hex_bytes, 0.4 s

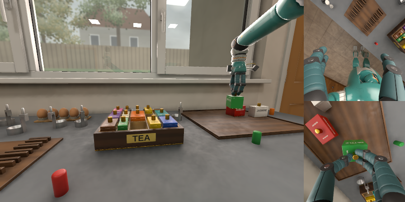R 422 47 572, -2 100 -3, -22 -3 -97, 3, tips 0 -11 145, 12 9 146, -12 9 147. L -378 -211 71, 0 100 0, 69 0 72, 126, tips 0 75 145, 12 -74 147, -12 -74 147. Base. Head -46 9. Camera 205, 0 16 99, 100 0 0

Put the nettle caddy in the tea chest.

4A68D86288257FF77EFFF80080E8018008008008007F37F3800800800800800800000800800800800800800800800800800800800800800
